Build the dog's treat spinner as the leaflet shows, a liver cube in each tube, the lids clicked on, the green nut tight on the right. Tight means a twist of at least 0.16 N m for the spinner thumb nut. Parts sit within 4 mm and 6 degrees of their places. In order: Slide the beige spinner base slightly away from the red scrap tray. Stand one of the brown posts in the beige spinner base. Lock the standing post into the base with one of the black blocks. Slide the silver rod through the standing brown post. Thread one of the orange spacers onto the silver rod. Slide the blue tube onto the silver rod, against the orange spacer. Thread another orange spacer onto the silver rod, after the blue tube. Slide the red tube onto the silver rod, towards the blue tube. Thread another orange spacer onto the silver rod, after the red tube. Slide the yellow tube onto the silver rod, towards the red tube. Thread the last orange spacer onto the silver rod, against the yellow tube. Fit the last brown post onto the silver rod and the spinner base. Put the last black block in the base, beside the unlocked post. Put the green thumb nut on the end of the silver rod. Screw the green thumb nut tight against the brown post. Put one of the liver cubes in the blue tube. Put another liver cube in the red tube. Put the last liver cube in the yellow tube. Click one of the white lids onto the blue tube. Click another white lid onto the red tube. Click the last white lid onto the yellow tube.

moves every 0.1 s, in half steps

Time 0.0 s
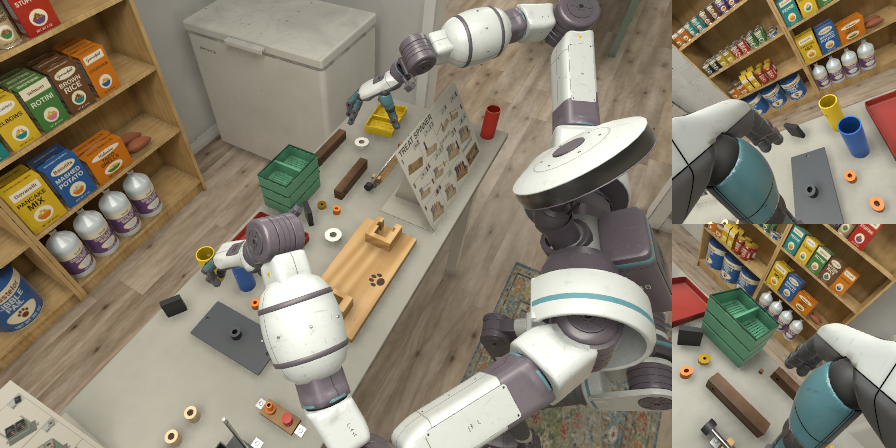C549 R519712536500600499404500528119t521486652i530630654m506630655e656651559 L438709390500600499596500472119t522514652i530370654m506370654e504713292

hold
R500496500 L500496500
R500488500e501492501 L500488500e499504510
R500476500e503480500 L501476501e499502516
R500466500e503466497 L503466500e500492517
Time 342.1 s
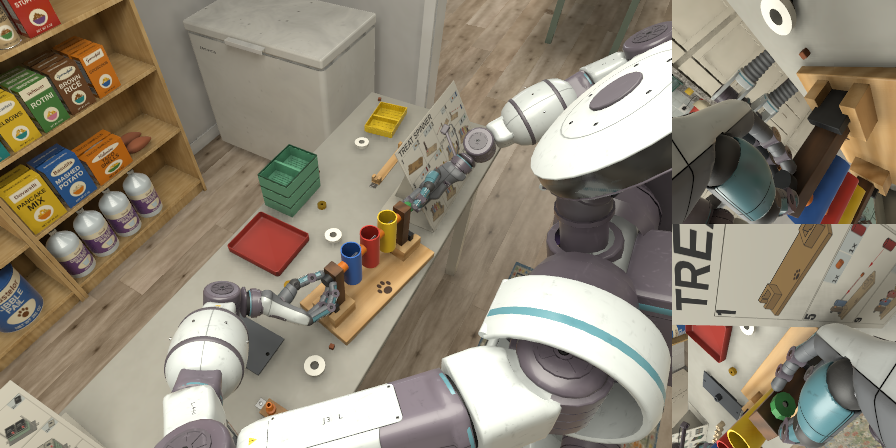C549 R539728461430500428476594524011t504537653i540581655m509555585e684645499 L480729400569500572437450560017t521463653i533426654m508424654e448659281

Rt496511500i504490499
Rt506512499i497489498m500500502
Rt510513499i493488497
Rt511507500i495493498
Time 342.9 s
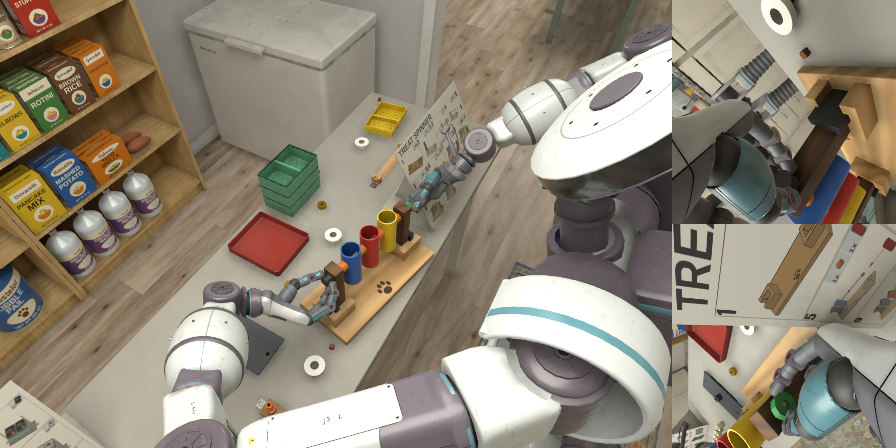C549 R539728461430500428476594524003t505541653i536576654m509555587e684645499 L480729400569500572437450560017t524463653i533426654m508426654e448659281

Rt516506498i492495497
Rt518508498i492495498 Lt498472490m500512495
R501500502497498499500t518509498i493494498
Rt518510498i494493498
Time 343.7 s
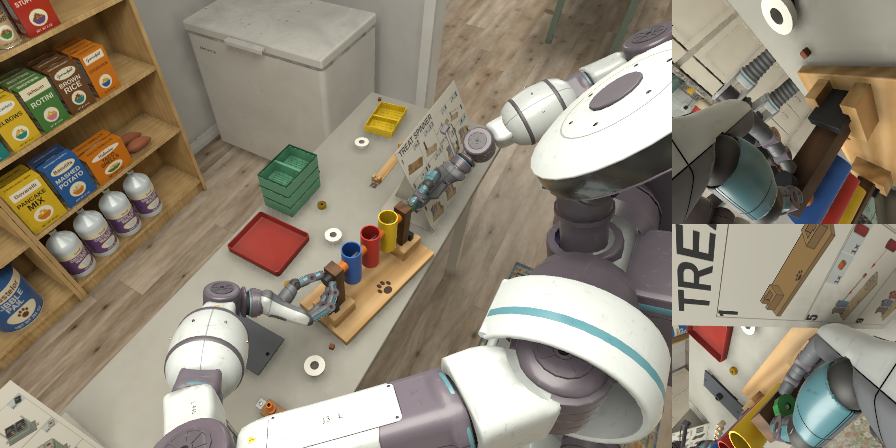C549 R539728461431500428475594524015t520534652i524584654m509555588e684646499 L480729400569500572437451560017t524462653i533426654m508424654e448659281

hold
Lt497473490m499515493
hold
hold
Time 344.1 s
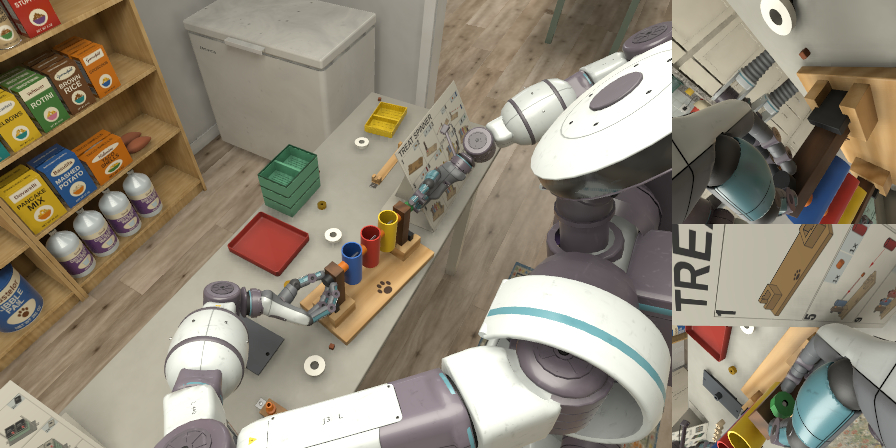C549 R539728461431500428476594523020t521531653i523588654m509555588e684646499 L480729400569500572438450560017t520462653i533427654m508423654e448659281

Ri500499500m500500501
Rt501498501m500499504
Rm500499505
Ri499499501
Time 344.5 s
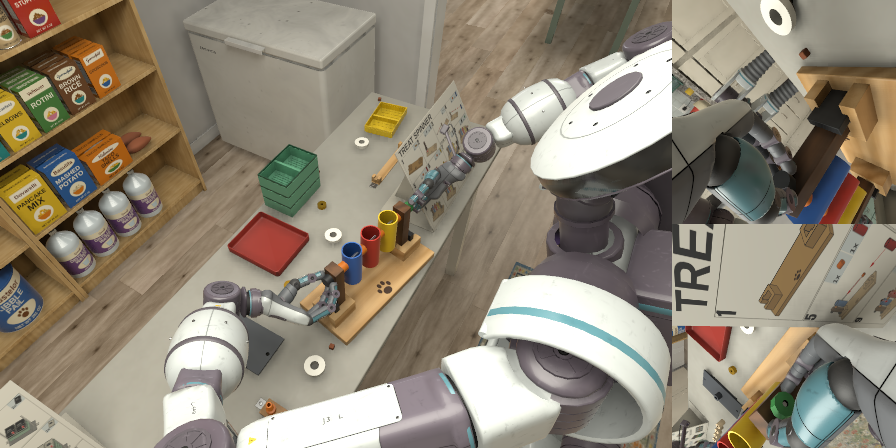C549 R539728461431500428476594523021t521529653i523587654m509554592e684646499 L480729400569500572438450560017t520462653i533427654m508423654e448659281

Rt500502500i499501501 Lt499480494i499508497m500513495
Rt500506500i500497500 Lt499482494
R502502499i501494500
Rt500505500 Lt499481494m500512496
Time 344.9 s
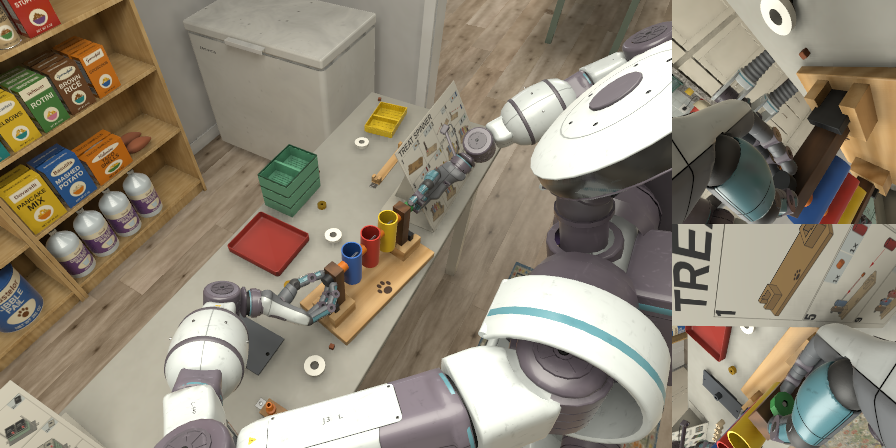C549 R540728461431500428476594523014t522534653i523584655m509554593e684646499 L480729400569500572438450560017t520463653i534428654m509423654e448659281

Rt500504500i501495500
Rt500504499i500495499
Rt501513496i502486496m500500497
Rt502522493i503477493m500499496
Rt502525492i504475492
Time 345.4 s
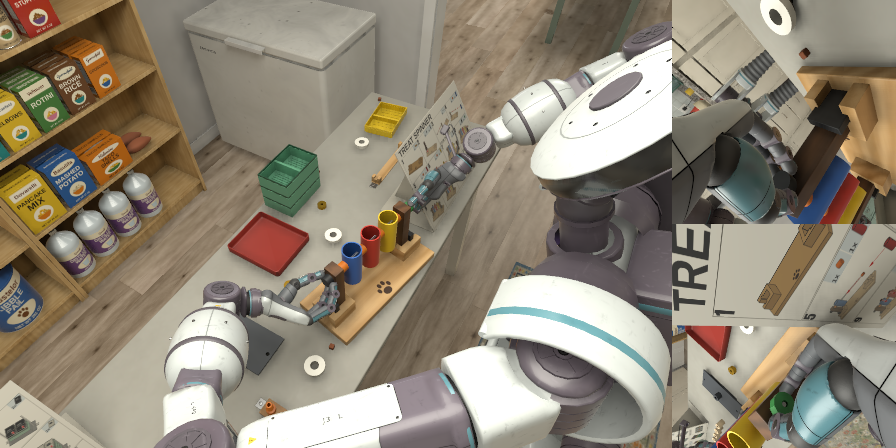C549 R540728461431500428476594523010t521537653i523582655m509554590e684646499 L480729400569500572438450560017t520463653i534428654m510423655e448659281

Ri504475492m500500496
R500498500500502500500m500500496 Lt501478493i498508497m499513495
Rm500500496 Lt500480494i498507498m499512495
Rt503524492m500500496
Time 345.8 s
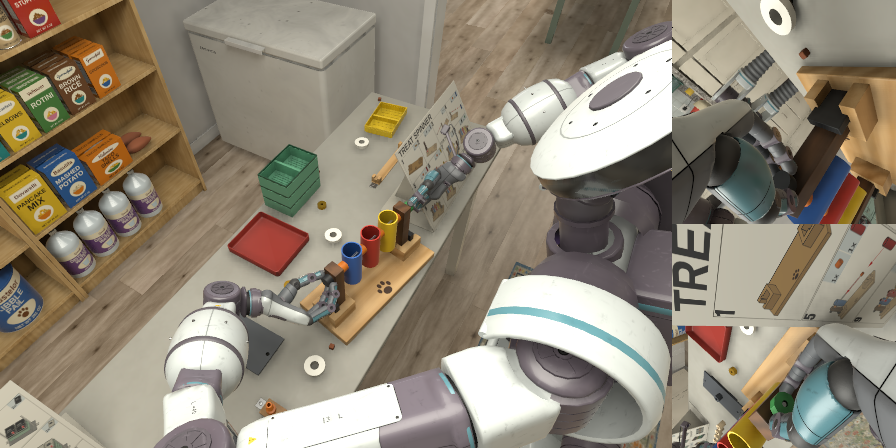C549 R539728461430500428476594523010t521537653i523581655m509553585e684645499 L480729400569500572438450560017t520463653i534427654m509423654e448659281

Lt500480494
R503500501493500493500m500500496
R503500501486500485500
R500500500481500481500m500501497
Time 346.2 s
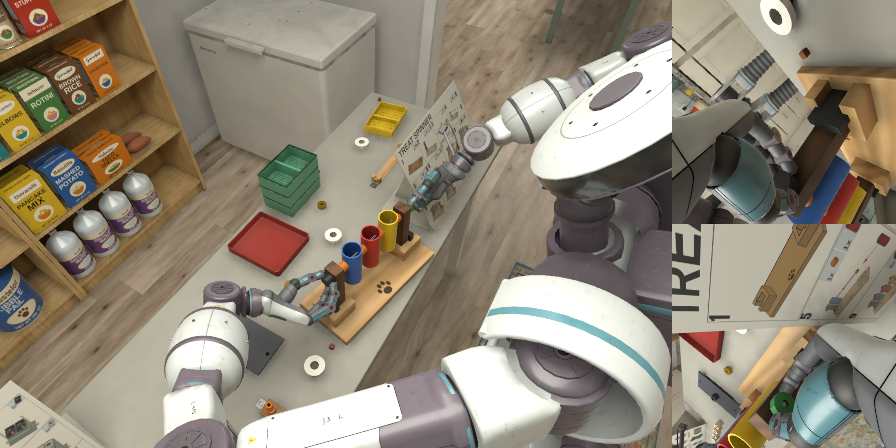C549 R540728461430500428482597517010t521537653i524581655m509554581e683646499 L480729400569500572438450560017t521463653i534427654m509423654e448659281

R498500501481500481500 Lt500478493i498509497m499513495
R500500500481500481500 Lt500475492i498511496m499514494
R500500500481500481500t505524493m500501499 Lt500472490i498512495m499515493
R500500500480498480500 Lm500515494
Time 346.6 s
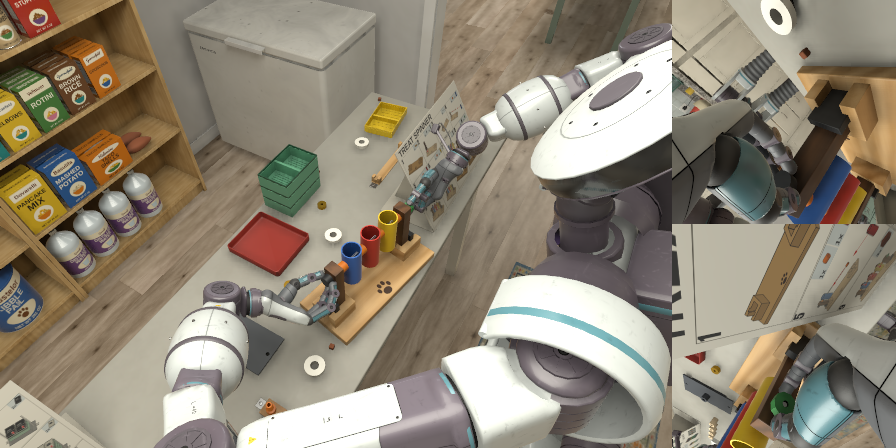C549 R540728461430500429496600504011t519537653i524581655m509555579e682647500 L480729400569500572437450560017t523463653i534427654m508424654e448659281

R501500502483498480500
R501500502490500488500t507525492
R500498500495500496500
Rt509525492
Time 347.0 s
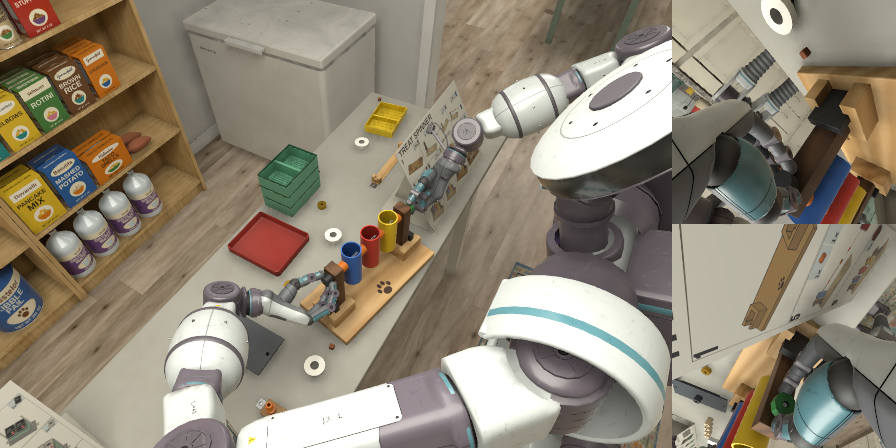C549 R540728461430500428503600498011t518537653i524581655m509555579e680648501 L480729400569500572437450560017t524463653i534427654m509425654e448659281

Lt496472490m499514494
hold
hold
Rt510525492
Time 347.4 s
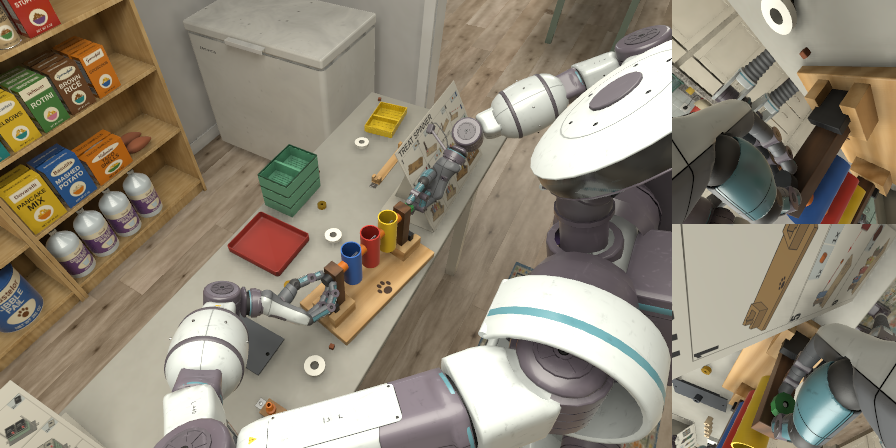C549 R540728461430500428502600498011t518537653i524581655m509555579e680648501 L480729400569500572437451560017t524463653i534427654m509425654e448659281

Rt508519495i502482495 Lt496479493i498510497m500511496
R501500502t502507499i500494499 L499500498t498493498i499503499m500504499
Rt499500500i500501500 Lt500501500i500499500m500499500
R503500501t500499500
Lt499500500i500499500m500499500
